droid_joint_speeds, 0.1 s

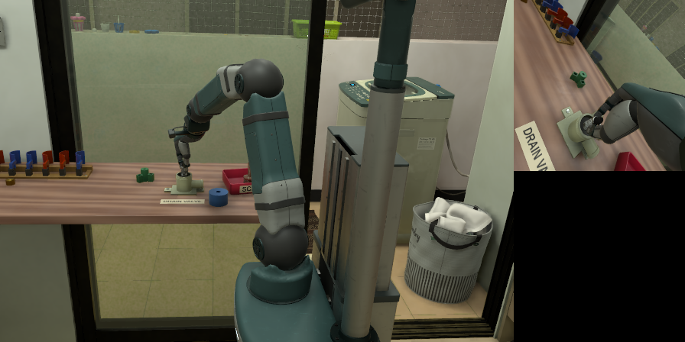R joints 68 15 104 25 0, 285 -519 81, 0 0 -100, 38 -93 0, 7, tips 15 30 124, 16 61 125, 7 44 63. Torso joints 475. Base. Camera 218 878 622, -11 -92 -37, -99 10 4

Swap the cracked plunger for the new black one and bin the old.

[0.00, 0.03, 0.00, -0.03, 0.00, 1.00, 0.012, 0.007, -0.003, 0.000, 0.000, 0.000, 0.001, 0.010, -0.009, 0.000, 0.000, 0.000, 0.00]
